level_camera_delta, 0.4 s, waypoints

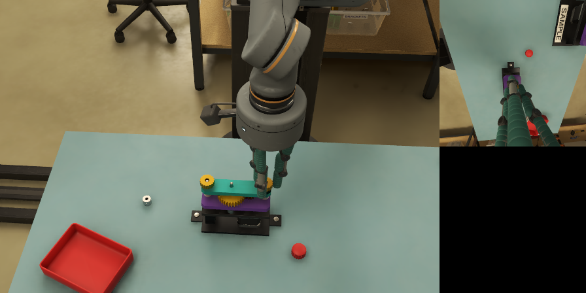R 62 738 552, 0 100 0, 61 0 -79, 24. Base. Camera 857, -2 76 65, 100 2 0

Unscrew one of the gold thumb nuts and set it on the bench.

R500500500500455500496
